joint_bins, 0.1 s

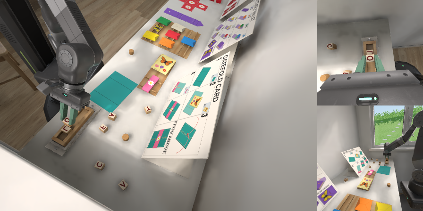R joints 37 14 109 -39 49 89, 295 -369 81, -9 -52 -85, -98 18 0, 25. Torso joints 227. Base. Camera 585 -544 622, 0 53 -85, 96 25 15

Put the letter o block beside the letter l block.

128 130 131 125 124 132 27 128 128 128 128
